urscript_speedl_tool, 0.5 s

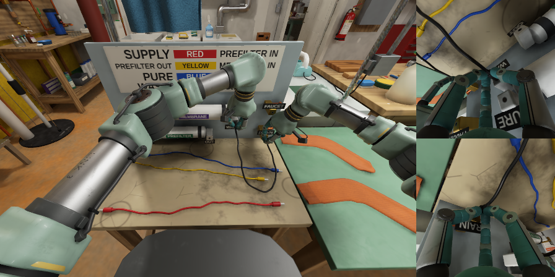R 242 444 497, -30 93 23, -95 -26 -19, 1, tips 0 -17 142, 6 0 146, -2 1 146. L 113 369 491, 3 97 25, -97 -3 23, 3, tips 0 19 143, 3 -2 146, -6 -3 148. Base. Head 0 41. Camera 527, 0 66 75, 100 0 0

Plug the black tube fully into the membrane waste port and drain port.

speedl(in_tool([0.001, 0.000, -0.001, 0.00, 0.00, 0.00]), a=5) # right
rq_move(154) # right
set_thumb([0.000, 0.000, 0.000]) # right
set_index([0.000, 0.000, 0.000]) # right
set_middle([0.000, 0.000, 0.000]) # right
speedl(in_tool([0.000, 0.000, -0.001, 0.00, 0.00, 0.00]), a=5) # left
rq_move(211) # left
set_thumb([0.000, 0.117, 0.056]) # left
set_index([0.094, -0.055, 0.124]) # left
set_middle([-0.096, -0.053, 0.128]) # left
set_base([-0.001, 0.000, 0.000])
set_head([0.00, 0.00])
